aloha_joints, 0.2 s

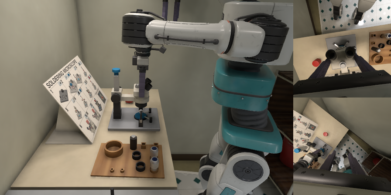R joints 143 50 -114 103 -55 101 91, 389 -260 435, 0 0 -100, -67 -74 0, 53. L joints 92 13 -99 91 -89 82 -82, 443 5 165, 2 1 -100, -34 94 0, 92. Torso joints 395. Base. Camera 164 805 535, 27 -86 -43, -95 -32 3
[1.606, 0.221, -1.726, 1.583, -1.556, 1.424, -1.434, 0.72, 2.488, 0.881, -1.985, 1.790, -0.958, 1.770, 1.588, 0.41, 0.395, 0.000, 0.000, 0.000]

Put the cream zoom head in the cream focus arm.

[1.606, 0.222, -1.725, 1.583, -1.554, 1.424, -1.437, 0.83, 2.488, 0.881, -1.985, 1.791, -0.958, 1.770, 1.588, 0.41, 0.395, 0.000, 0.000, 0.000]
